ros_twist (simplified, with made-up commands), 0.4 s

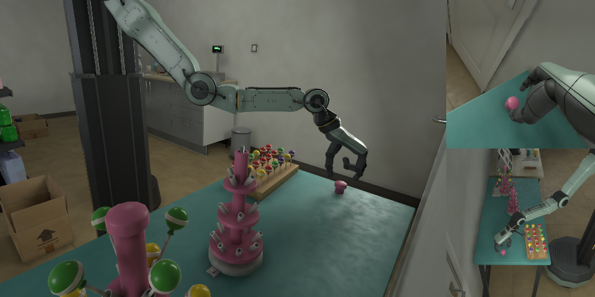R 607 532 68, 0 0 -100, 79 61 0, 36, tips 20 18 148, 20 94 150, 8 52 90, -14 48 80. Base. Camera 993 -219 418, -77 54 -35, 57 82 3

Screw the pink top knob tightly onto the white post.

twist: {linear: {x: 0.003, y: -0.002, z: -0.050}, angular: {x: 0.00, y: 0.00, z: -0.02}}
gripper: {position: 0.029}
thumb: {thumb_x: 0.000, thumb_y: 0.012, thumb_z: 0.000}
index: {index_x: -0.001, index_y: -0.013, index_z: 0.000}
middle: {middle_x: 0.000, middle_y: 0.000, middle_z: 0.000}
ring: {ring_x: 0.000, ring_y: 0.000, ring_z: 0.000}
cmd_vel: {linear: {x: 0.000, y: 0.000}, angular: {z: 0.000}}
